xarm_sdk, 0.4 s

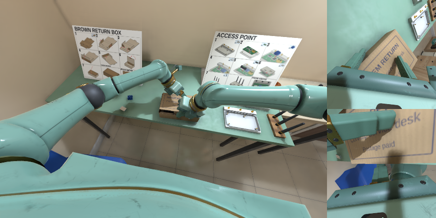R 415 -10 884, 5 44 -90, 4 -90 -44, 0. L 534 -16 878, 1 -61 -79, -73 -55 42, 84. Base. Camera 137 14 1352, 53 10 -84, 19 -98 0
right.set_servo_cartesian([414.6, -9.8, 884.1, -153.9, -3.5, 0.5])
right.set_gripper_position(0)
left.set_servo_cartesian([534.3, -16.3, 878.1, 152.2, -26.9, -39.5])
left.set_gripper_position(647)
base.move(0.0, 0.0, 0.0)

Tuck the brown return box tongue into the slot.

right.set_servo_cartesian([415.5, -10.0, 884.1, -153.9, -3.7, 0.4])
left.set_servo_cartesian([533.4, -16.6, 874.7, 153.0, -26.4, -39.9])
left.set_gripper_position(643)
base.move(-0.1, 0.0, 0.0)
